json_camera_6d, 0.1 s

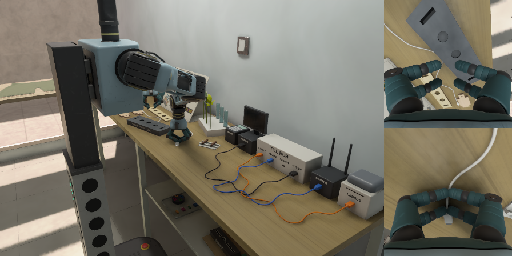R -64 74 1458, 2 93 37, 98 5 -18, 0, tips 19 -5 109, 19 7 109, -19 6 109, -19 -10 109. L -223 -106 1599, 2 93 37, -99 8 -15, 19, tips 19 18 109, 19 -18 109, -19 -18 109, -19 18 109. Base. Camera 602, -2 -93 -37
{"right": {"position": [-0.064, 0.074, 1.458], "rotation": [0.191, -0.369, 0.909, 0.981, 0.055, -0.184], "gripper": 0.000, "thumb": [0.019, -0.005, 0.109], "index": [0.019, 0.007, 0.109], "middle": [-0.019, 0.006, 0.109], "ring": [-0.019, -0.010, 0.109]}, "left": {"position": [-0.223, -0.106, 1.599], "rotation": [0.167, 0.366, -0.916, -0.986, 0.078, -0.149], "gripper": 0.019, "thumb": [0.019, 0.018, 0.109], "index": [0.019, -0.018, 0.109], "middle": [-0.019, -0.018, 0.109], "ring": [-0.019, 0.018, 0.109]}, "base": [0.000, 0.000, 0.000]}

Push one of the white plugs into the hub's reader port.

{"right": {"position": [-0.065, 0.065, 1.453], "rotation": [0.191, -0.367, 0.910, 0.982, 0.054, -0.183], "gripper": 0.000, "thumb": [0.019, -0.001, 0.106], "index": [0.019, 0.001, 0.105], "middle": [-0.019, 0.002, 0.106], "ring": [-0.019, -0.006, 0.107]}, "left": {"position": [-0.223, -0.106, 1.599], "rotation": [0.167, 0.365, -0.916, -0.986, 0.078, -0.149], "gripper": 0.019, "thumb": [0.019, 0.018, 0.109], "index": [0.019, -0.018, 0.109], "middle": [-0.019, -0.018, 0.109], "ring": [-0.019, 0.018, 0.109]}, "base": [0.000, 0.000, 0.000]}
